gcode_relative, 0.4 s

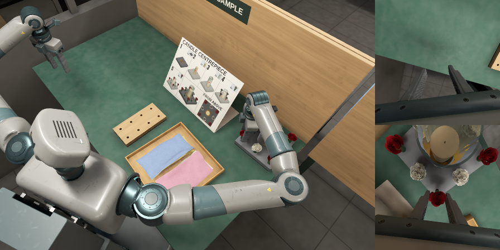R 568 -435 85, 0 0 -100, -94 -34 0, 43. L 487 472 239, 0 0 -100, 0 -100 0, 61. Base. Camera -76 -408 1078, 50 20 -84, 39 -92 1

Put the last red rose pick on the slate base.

T1 G91 G1 X0.0 Y-0.7 Z-8.8 A0.0 B0.0 C0.0 S40.7
